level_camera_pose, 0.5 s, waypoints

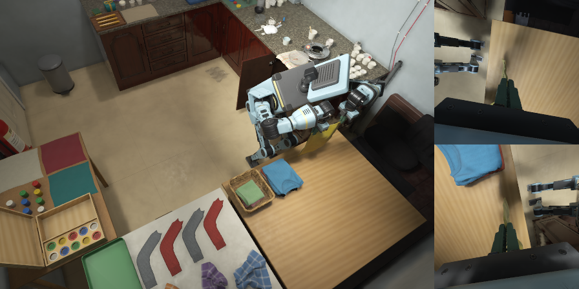R 613 1324 1001, 0 100 1, -45 -1 89, 4. L 805 1321 1091, 1 100 0, 45 0 -89, 3. Base. Camera 2361, 2 83 56, 100 -3 0
R653831500500600501455499589004 L701830523501600500545500411003 B500500500

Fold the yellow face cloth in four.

R653839501499600502455498589000 L702838522499600503544504410004
